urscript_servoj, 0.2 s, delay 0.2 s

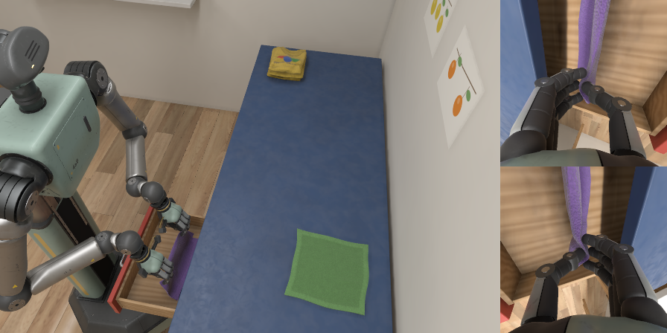R joints -18 25 -41 122 43 -76 6, 348 -162 767, 34 -2 -94, 94 -4 34, 3, tips 0 -6 143, 23 7 145, 0 14 148, -23 5 144. L joints 7 22 -70 113 52 -85 18, 362 36 770, 33 -3 -94, -94 3 -33, 1, tips 0 6 143, 23 -5 145, 0 -13 148, -23 -6 145. Torso joints 797. Base. Camera 722 -693 2071, -8 64 -77, 99 13 0
servoj([-0.3129, 0.4379, -0.7121, 2.1354, 0.7472, -1.3232, 0.1111]) # right
rq_move(249) # right
set_thumb([0.000, -0.006, 0.143]) # right
set_index([0.023, 0.007, 0.145]) # right
set_middle([0.000, 0.014, 0.148]) # right
set_ring([-0.023, 0.005, 0.144]) # right
servoj([0.1160, 0.3766, -1.2248, 1.9643, 0.8991, -1.4780, 0.3153]) # left
rq_move(253) # left
set_thumb([0.000, 0.006, 0.143]) # left
set_index([0.023, -0.005, 0.145]) # left
set_middle([0.000, -0.013, 0.148]) # left
set_ring([-0.023, -0.006, 0.145]) # left
set_torso([0.797])
set_base([0.000, 0.000, 0.0000])

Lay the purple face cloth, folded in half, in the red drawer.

servoj([-0.3368, 0.4561, -0.7458, 2.1307, 0.7706, -1.2996, 0.1245]) # right
rq_move(255) # right
set_thumb([0.000, 0.001, 0.139]) # right
set_index([0.023, 0.003, 0.144]) # right
set_middle([0.000, 0.003, 0.144]) # right
servoj([0.0736, 0.3795, -1.2248, 1.9621, 0.8977, -1.4571, 0.3171]) # left
rq_move(255) # left
set_thumb([0.000, -0.002, 0.139]) # left
set_index([0.023, -0.003, 0.144]) # left
set_middle([0.000, -0.002, 0.144]) # left
set_ring([-0.023, -0.006, 0.144]) # left
